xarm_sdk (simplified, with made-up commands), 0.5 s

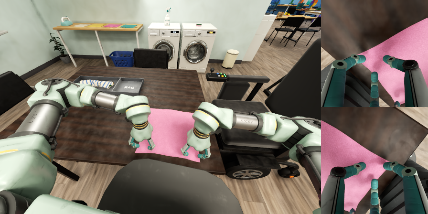R 370 -81 29, 0 0 -100, -100 -3 0, 48, tips 0 -32 147, 28 16 146, -28 16 147. L 362 148 29, 0 0 -100, 100 2 0, 47, tips 0 32 147, 28 -16 146, -27 -15 146. Base. Camera 106 17 539, 70 14 -70, 20 -98 0
right.set_servo_cartesian([370.0, -80.7, 29.5, -179.9, -0.1, -88.3])
right.set_gripper_position(287)
right.move_thumb(0.0, -32.0, 146.7)
right.move_index(27.6, 16.2, 146.4)
right.move_middle(-27.7, 16.2, 146.6)
left.set_servo_cartesian([362.0, 147.8, 29.1, 179.9, 0.0, 91.3])
left.set_gripper_position(283)
left.move_thumb(0.0, 31.7, 146.7)
left.move_index(27.7, -16.1, 146.2)
left.move_middle(-27.1, -15.3, 146.1)
base.move(0.0, 0.0, 0.0)

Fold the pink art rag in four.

right.set_servo_cartesian([367.4, -82.1, 17.3, -179.9, -0.1, -88.3])
right.set_gripper_position(288)
right.move_thumb(0.0, -32.1, 146.7)
right.move_index(27.6, 16.4, 146.3)
right.move_middle(-27.7, 16.3, 146.6)
left.set_servo_cartesian([361.0, 151.1, 17.6, 179.9, 0.0, 91.3])
left.set_gripper_position(286)
left.move_thumb(0.0, 31.9, 146.7)
left.move_index(28.0, -16.4, 146.3)
left.move_middle(-27.3, -15.6, 146.2)
base.move(0.0, 0.1, 0.0)
